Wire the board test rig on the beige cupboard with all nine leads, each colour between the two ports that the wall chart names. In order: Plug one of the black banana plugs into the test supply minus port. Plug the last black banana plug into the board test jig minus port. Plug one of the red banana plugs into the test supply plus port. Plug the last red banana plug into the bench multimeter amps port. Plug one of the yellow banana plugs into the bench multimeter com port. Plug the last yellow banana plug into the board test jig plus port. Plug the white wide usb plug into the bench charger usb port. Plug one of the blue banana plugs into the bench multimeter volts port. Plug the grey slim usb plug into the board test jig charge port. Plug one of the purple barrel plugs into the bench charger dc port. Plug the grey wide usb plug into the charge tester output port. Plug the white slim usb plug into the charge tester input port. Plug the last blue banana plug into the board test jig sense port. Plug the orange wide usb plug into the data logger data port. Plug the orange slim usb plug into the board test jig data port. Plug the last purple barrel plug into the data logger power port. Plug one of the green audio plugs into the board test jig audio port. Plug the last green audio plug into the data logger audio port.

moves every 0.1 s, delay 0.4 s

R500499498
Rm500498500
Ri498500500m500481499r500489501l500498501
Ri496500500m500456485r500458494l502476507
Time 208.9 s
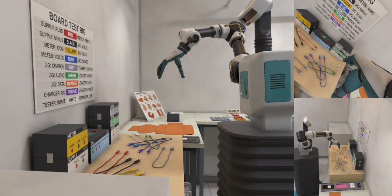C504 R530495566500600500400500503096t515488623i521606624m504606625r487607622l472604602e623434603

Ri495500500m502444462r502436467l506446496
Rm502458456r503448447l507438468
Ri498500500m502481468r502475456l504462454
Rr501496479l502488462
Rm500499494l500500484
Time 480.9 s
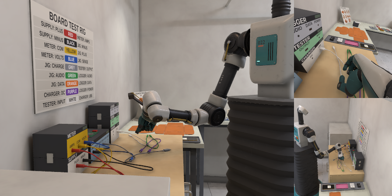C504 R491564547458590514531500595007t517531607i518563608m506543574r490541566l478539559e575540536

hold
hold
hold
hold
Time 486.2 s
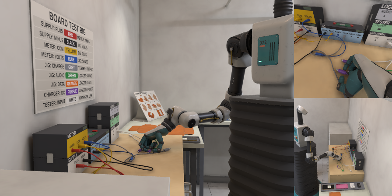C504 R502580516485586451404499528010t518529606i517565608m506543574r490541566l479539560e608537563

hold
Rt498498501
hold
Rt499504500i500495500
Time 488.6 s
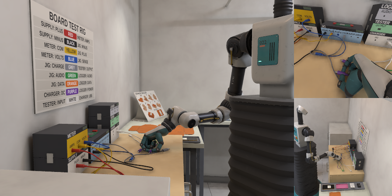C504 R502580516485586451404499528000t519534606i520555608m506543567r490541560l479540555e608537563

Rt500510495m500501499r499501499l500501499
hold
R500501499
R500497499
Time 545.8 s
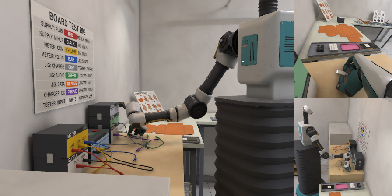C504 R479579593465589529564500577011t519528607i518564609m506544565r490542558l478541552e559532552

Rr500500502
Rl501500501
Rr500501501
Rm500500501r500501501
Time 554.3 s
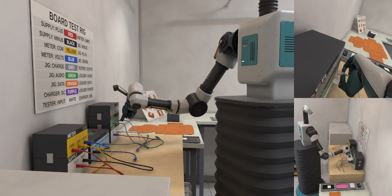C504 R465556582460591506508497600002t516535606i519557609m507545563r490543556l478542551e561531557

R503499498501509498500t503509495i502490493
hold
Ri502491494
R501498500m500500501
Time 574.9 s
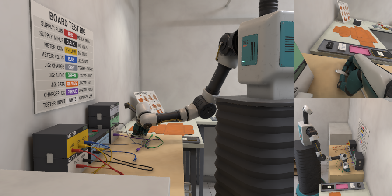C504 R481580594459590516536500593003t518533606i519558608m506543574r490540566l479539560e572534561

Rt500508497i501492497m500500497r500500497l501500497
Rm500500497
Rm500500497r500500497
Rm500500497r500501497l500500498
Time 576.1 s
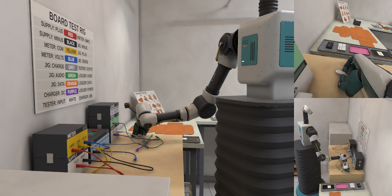C504 R481580594459590516536500593002t518534606i518558608m506544565r490541557l479540552e572534561

R498476494500497500500t500503499
R495471489500494500500
R490465481501494500500
R485461475501494500500
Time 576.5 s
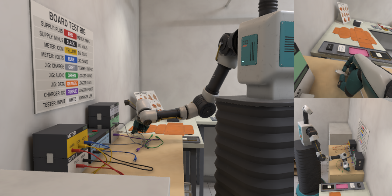C504 R481576594459590516536500593002t518534606i519558608m506545563r490542557l478541551e572533562

R482466473500491500500
R483475476500486500500
R488485484500486500500
R492490490500489500500
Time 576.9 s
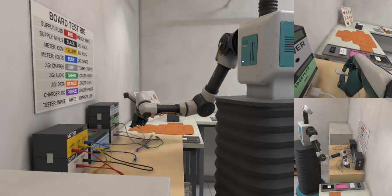C504 R479565589458590514531500595002t518534606i519558608m506545563r490542556l478541551e572532564

R497495496500494500500
R499497498
R501498499500499501500
hold
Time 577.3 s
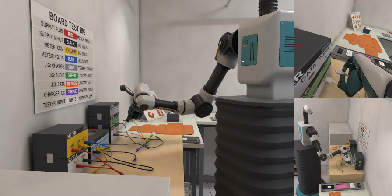C504 R473556581457590507515500599002t518534606i519558608m506545563r490542556l478541551e568532561

hold
hold
R492499500501501498500
R485499501503502496500
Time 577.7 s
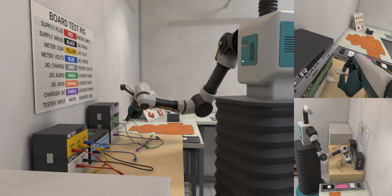C504 R472556580456590505511500599002t518534606i519558608m506545563r490542556l478541551e568532561

R482499500503502496500
R486499500502502497500
R492498500
hold
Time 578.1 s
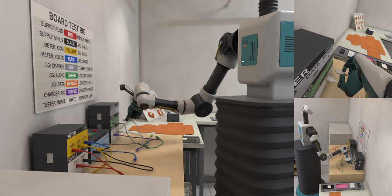C504 R471556581457590506512499599002t518534606i519558608m506545563r490542556l478541551e568532561

hold
hold
hold
hold
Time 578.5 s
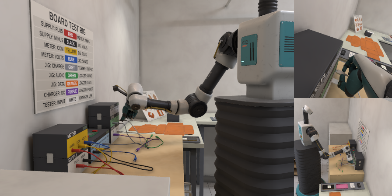C504 R466556581460591509514496599002t518534606i519558608m506545563r490542556l478541551e560531555

hold
R500498499t501506498i501494497m500500501r500500501l500500501
R499498499t501508496i501492495
Rm500501500r500501500l500501500
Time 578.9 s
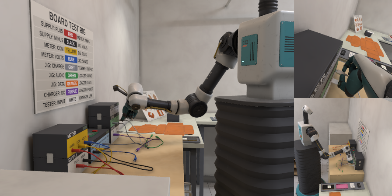C504 R466556581460591509514496599002t518534606i519558608m506545563r490542556l478541551e560531555

R499498500t501509496i502491495
R499498500m500500499
R498498500r500500499
Rt501510495i502490494
Rt502512494i502488493
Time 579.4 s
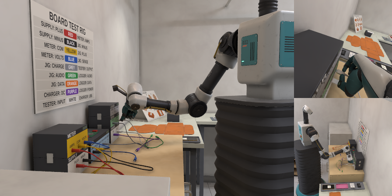C504 R465556581460591509514497599002t518534606i518557608m506545564r490543557l478542552e560531555

R498498499t502514493i502486492
Rt502516491i501484490
Rt503518490i502483489
R499499499t504520488i504481487
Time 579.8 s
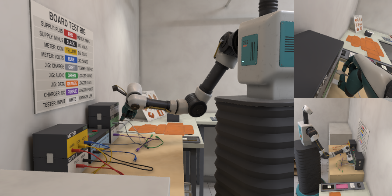C504 R465556582460591509514496599002t518534606i520557608m506545563r490543556l478542551e559531555

hold
hold
hold
hold
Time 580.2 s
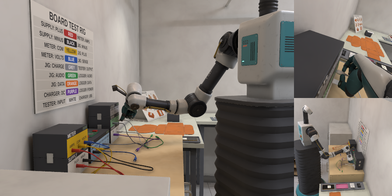C504 R465556581460591509514496599002t517535606i519557608m506545563r490543556l478542551e559531555

R498497500499500494500
R498496500498500490500
R498497499499500495500
R499500499501500505500
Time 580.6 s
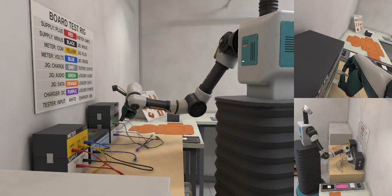C504 R465556581460591509514497599002t517535606i518558608m506545563r490543556l478542551e559531555

R500502499502500513500
R500502499502499513500
R499499499501499504500
R498496499499500493500
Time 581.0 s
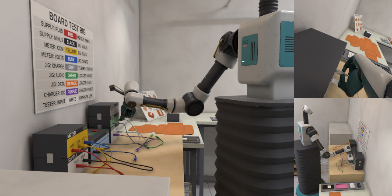C504 R465556581466594508514497599002t517535606i518558608m506545563r490543556l478542551e556529554

R497495499498500486500
R497495499498500486500
R498497499499500495500
R499500499501500506500
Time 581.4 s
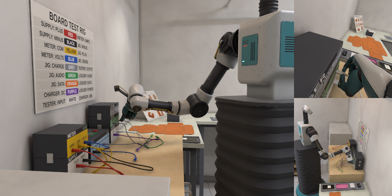C504 R465556582456590509513496599002t518534606i518557608m506545563r490543556l478542551e561532556

R499502500502500514500
R499502499502500514500
R499499499500500505500
R498497499499500494500
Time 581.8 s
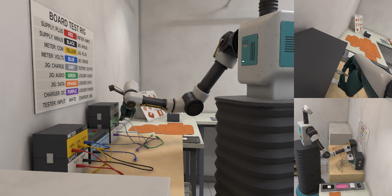C504 R465555581468594507514497599002t518535606i518558608m506545563r490543556l478542551e555529554

R497495499498500486500
R497495499498500486500
R497497499500500496500
R498500499501500507500
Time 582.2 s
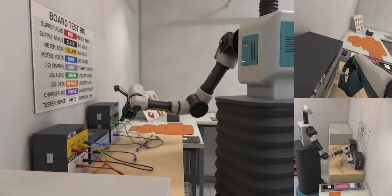C504 R465556582456590509514497599002t518534606i518557608m506545563r490543556l478542551e561532555

R499501499502500510500
hold
hold
hold
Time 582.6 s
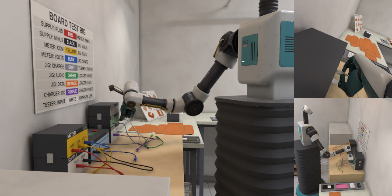C504 R465556582467594508514497599002t517535606i518558608m506545563r490543556l478542551e555529554

hold
R497497499499500492500
R496495499498500487500
R497496499498500491500
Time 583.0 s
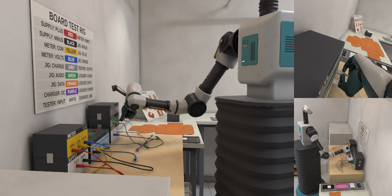C504 R465556582460591509514496599002t517535606i518558608m506545563r490543556l478542551e559531555

R498499499500499502500
R499501499501499510500
R499501499502500511500
R498499499500500504500
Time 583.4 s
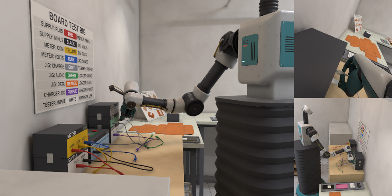C504 R465555582470595508514496599002t517535606i518558608m506545563r490543556l478542551e555529553

R497497499499500495500
R497495499499500489500
R497496499499500489500
R497498499500500497500
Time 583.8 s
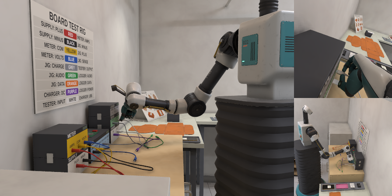C504 R464556582461591509514497599002t518535606i518557608m506545563r490543556l478542551e558530555

R498500499500500505500
R499501499501500510500
R499501499501500510500
R498499499501500504500
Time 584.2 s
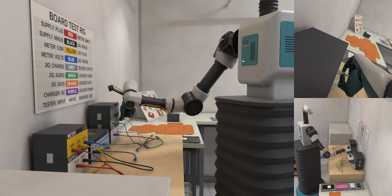C504 R465555582471595507514496599002t517535606i518558608m506545563r490543556l478542551e554529553

R497497499500500496500
R497495499499500490500
R497495499498500489500
R497498499499500496500t505519489i505481486
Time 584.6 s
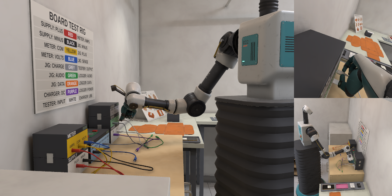C504 R464556582461592508514497599002t518535606i518557608m506545563r490543556l478542551e558530554

R498500499501500505500
R499501499502499511500
R498501499501499511500
R498499500500500503500
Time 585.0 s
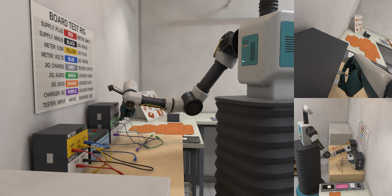C504 R464555582471596507514497599002t518535606i518558608m506545563r490543556l478542551e554529553

R497497500499500495500
R496495500499500490500
R496496499499500490500
R497497499500500497500
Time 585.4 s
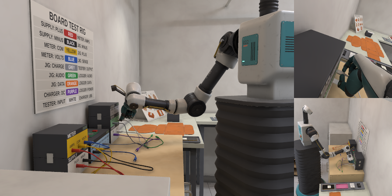C504 R464556581461592508514497599002t518534607i518557608m506545563r490543556l478542551e558530554

R498499499501500505500
R498500500501500507500
hold
hold
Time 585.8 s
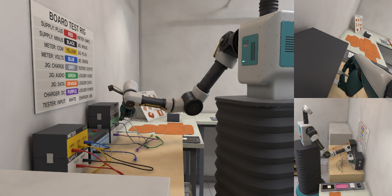C504 R464555581471595507513497599002t518534607i518557608m506545563r490543556l478542551e554529553

hold
R498500499501500506500
R498501499501500510500
R498500499501500506500
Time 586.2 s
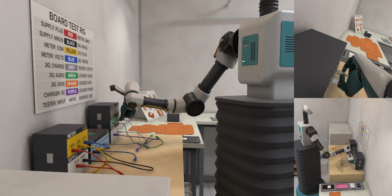C504 R464556581465593508514497599002t518534607i518557608m506545563r490543556l478542551e556530554

R497497500500500497500
R496495500499500490500
R496495500498500489500
R497497499499500496500
R497499500501500505500
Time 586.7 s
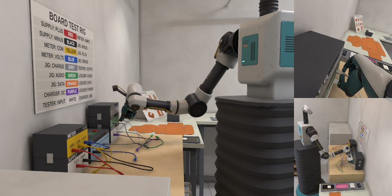C504 R464556581458590509514497599002t518534607i518557608m506545563r490543556l478542551e560531555

R498501500502500511500
R498501500501500511500
R497499499500500503500
R497497500500500495500
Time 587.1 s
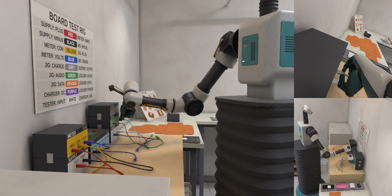C504 R464555581468594507514497599002t518534607i518557608m506545563r490543556l478542551e555529553

R496495499499500490500
R496495499499500490500
R497497499499500497500
R497499500500500504500
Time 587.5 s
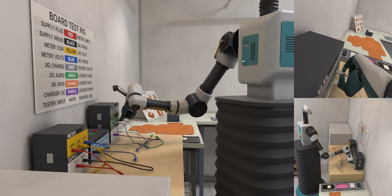C504 R464556582458590509514497599002t518534607i518557608m506545563r490543556l478542551e559531555

R498501500501500510500
R498501500502500510500
R497499499501500504500
R497497499500500496500
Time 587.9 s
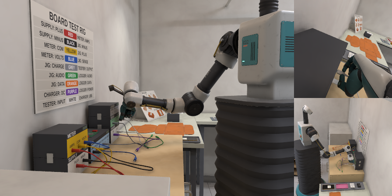C504 R464555581467594508514497599002t518534607i518557608m506545563r490543556l478542551e555529553

R496495500499500490500
R496495500498500490500
R496497499499500496500
R497499499501500505500
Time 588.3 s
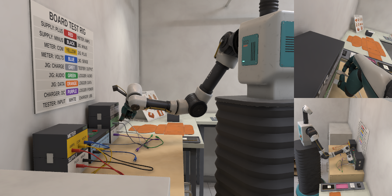C504 R464556581458590509514497599002t518534607i518557608m506545563r490543556l478542551e559531555

R498501499502500510500
R498501500501500510500
R497498500500500500500
R496495500499500491500
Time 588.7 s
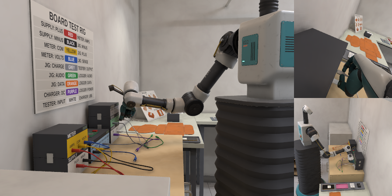C504 R464555581468594507514497599002t518534607i518557608m506545563r490543556l478542551e555529553

R496496499499500494500
R497498499500500503500
R498500500501500506500
hold
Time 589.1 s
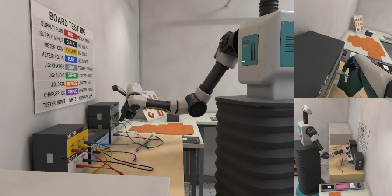C504 R464556582459591509514497599002t519534607i518557608m506545563r490543556l478542551e559531555

hold
hold
R497497500499500496500
R497496500499500493500
